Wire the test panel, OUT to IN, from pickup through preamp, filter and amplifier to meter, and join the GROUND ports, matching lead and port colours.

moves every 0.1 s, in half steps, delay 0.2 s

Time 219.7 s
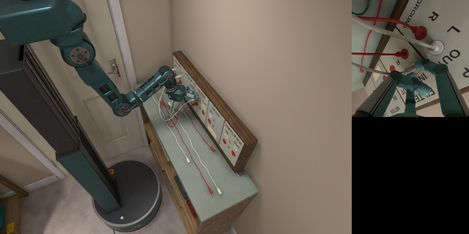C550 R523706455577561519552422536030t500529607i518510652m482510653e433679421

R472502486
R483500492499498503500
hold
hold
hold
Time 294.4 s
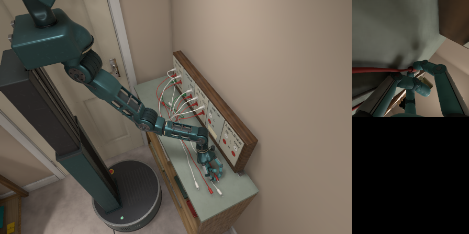C550 R547750359543562434533421448023t500530606i513508651m487507650e465684401

Rm518489487
hold
Rt500501500
hold
Rt500500499
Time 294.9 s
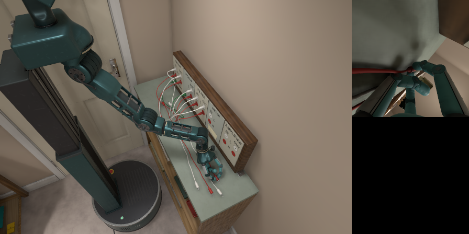C550 R547750359543562434532421448021t500529607i512507650m488507649e465684401

Rt500500498
hold
hold
Rt500500501
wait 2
R492512501
R492506501
R492502501
R495496502t500500499
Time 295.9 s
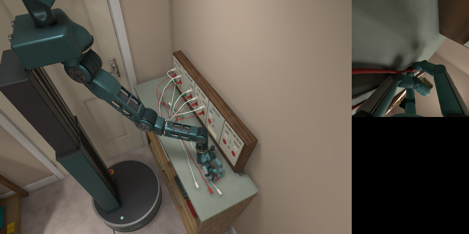C550 R546750359543562434533421448021t500530606i512507650m488507649e465684401

R496486502
R500478500i485491491
R500482500
hold
hold
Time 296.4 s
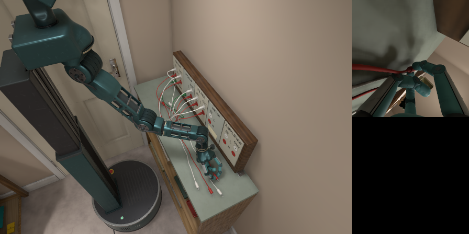C550 R546747360542563434534422447021t500530605i512507649m488507649e464685401

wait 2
R497480503500496500500
R494460511500492500500
R491450519500478500500
R490450526500462500500
R491458528501450502500
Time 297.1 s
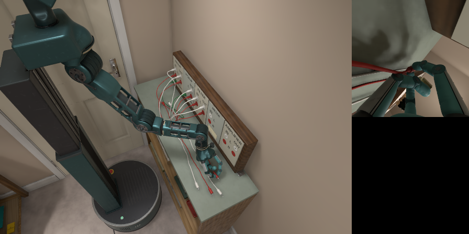C550 R545742360543563436535422448021t500529606i512507649m488507649e462686401

R491464528501444502500
R493470529500442500500
R493470529500442500500
R493470529501442502500
R493468527499442503500
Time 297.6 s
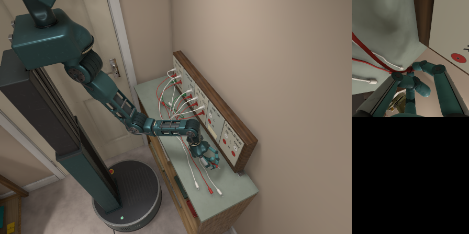C550 R543731369568564464556423469021t500530605i512507649m488507649e451692401

R494468527498440501500
R495468528500440500500
R497468528501440502500
R500470529501442502500
R509474529500448500500
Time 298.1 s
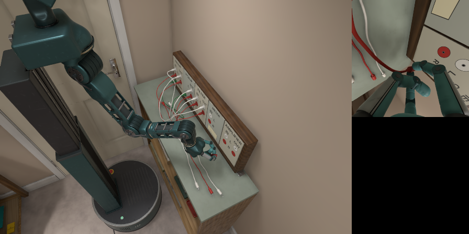C550 R542724377577564498564423499021t500529606i512507649m488507649e450692399

R518480531500454500500
R528492529498470501500
R533500525498484501500
R522504514
R509500505
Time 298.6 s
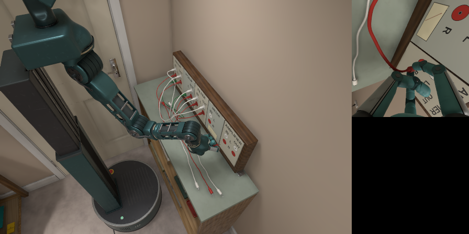C550 R546718386570565530560424526021t500530605i512507649m488507649e458687395

R500500500
hold
hold
hold
R503500501502498499500
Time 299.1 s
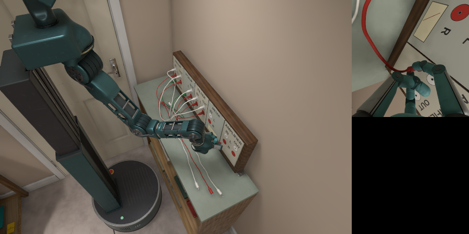C550 R548718387569565531559424527021t500529606i512507649m488507649e459687395

R505500502503496497500
R508500503
R511500504
R511498504
R508498503
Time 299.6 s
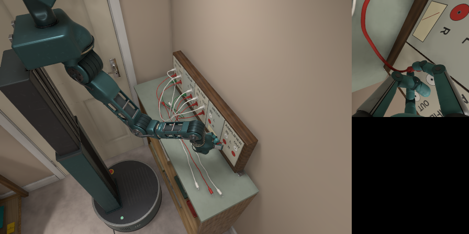C550 R549718388570564533558423527021t500530605i512507649m488507649e460686395

R506500504
R506500504
hold
hold
hold
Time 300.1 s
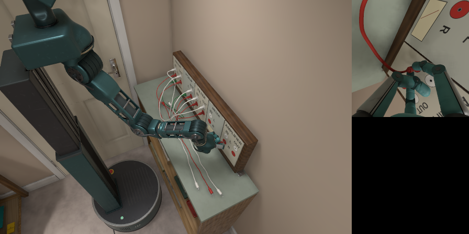C550 R551718388570564533558423527020t500529606i511507649m489507649e461686395

R508500503
R513500505
R516500506
R516500506
hold
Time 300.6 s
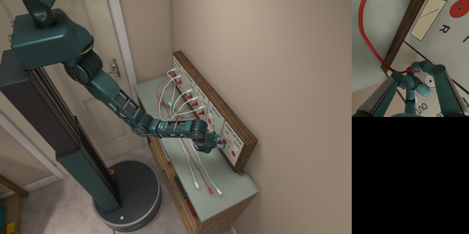C550 R551718389569564533558423527020t500530605i511507649m489507649e462685395

Rt500500501
R497500499
R492498497t500500499
hold
hold
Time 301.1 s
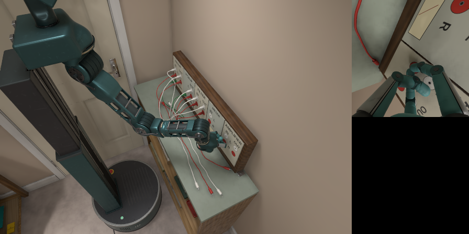C550 R554718390570564533558423527011t500529606i507504647m496503644e463685395

hold
Rt500500501
Ri509505506m489506508
Rt500500502
Rt500500501
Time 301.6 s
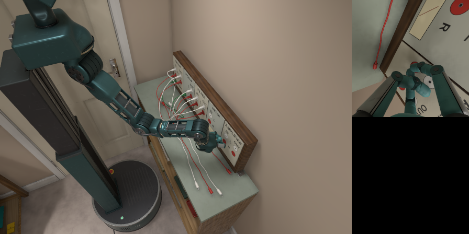C550 R553718389570564533558423527012t500530605i507504647m495503645e462685395

hold
hold
Rt500500499
Rt500500498
Rt500500499
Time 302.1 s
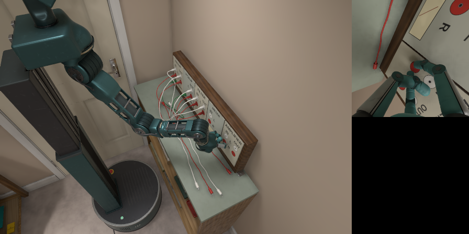C550 R553718389570564533558423527026t500530607i515509653m485509652e462685395

hold
Rt500500501
Rt500500501
Rt500500501
hold
R495494498
R487480495
R475470483
R463466466499500498500
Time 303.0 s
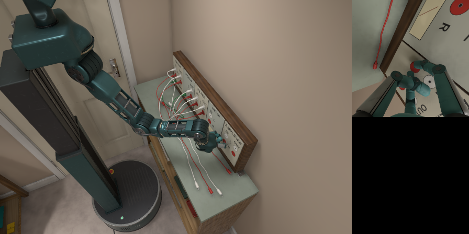C550 R553718389570564533558423527026t500530606i515509653m485509652e462685395

R462478440
R477504414500500500500
R509524404501502502500
R552532422
R580530449499502503500
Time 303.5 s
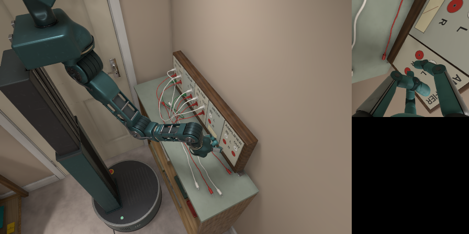C550 R545713377570563533557423527026t500530606i515509653m485509652e459685390

R584532477
R564534495
R537536503
R512528503
R503514501
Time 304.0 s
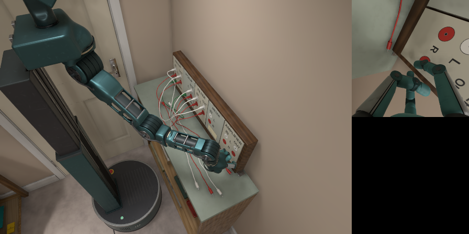C550 R562722365569564532559423527026t500530606i515509653m485509652e474670381

hold
hold
hold
hold
hold
